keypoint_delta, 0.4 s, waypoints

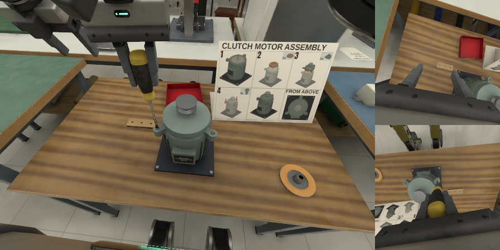R -82 162 246, 0 100 0, -100 0 -5, 29. L -274 171 382, 3 91 41, 100 0 -7, 70. Base. Head 6 51. Camera 490, 0 78 63, 100 0 0

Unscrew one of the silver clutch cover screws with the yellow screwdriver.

R500493500471499505530499496 L500500500500501500500501501 B500500500
